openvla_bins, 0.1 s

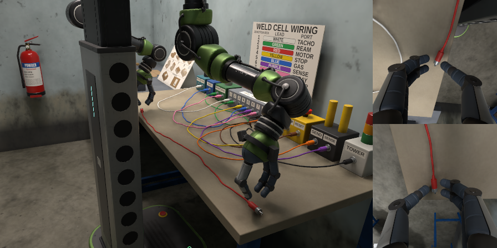R 163 159 663, -2 93 37, 88 -16 45, 21, tips 0 -19 146, 12 19 147, -12 19 147. L -202 -104 1312, -2 93 37, -88 16 -44, 22, tips 0 20 145, 12 -19 147, -12 -19 147. Base. Camera 436, 2 -93 -37

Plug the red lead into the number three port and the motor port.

128 128 128 128 128 128 42 128 128 128 128 128 128 128 128 128 128 128 128 127 128 127 44 128 128 128 128 128 128 128 128 128 128 128 128
